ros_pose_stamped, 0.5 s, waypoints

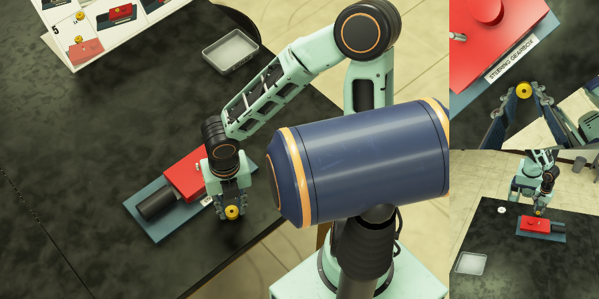R 325 95 32, 0 0 -100, -39 -92 0, 30. Base. Camera -291 432 1295, 49 -27 -83, -59 -80 -9
pose: {position: {x: 0.3246, y: 0.0949, z: 0.0321}, orientation: {x: -0.980, y: 0.199, z: 0.001, w: 0.001}}
gripper: {position: 0.0305}
base: {forward: 0.0000, left: 0.0000, turn_left: 0.000}

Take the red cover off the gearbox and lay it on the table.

pose: {position: {x: 0.3247, y: 0.0951, z: 0.0297}, orientation: {x: -0.981, y: 0.196, z: 0.000, w: 0.002}}
gripper: {position: 0.0457}
base: {forward: 0.0003, left: -0.0005, turn_left: 0.000}
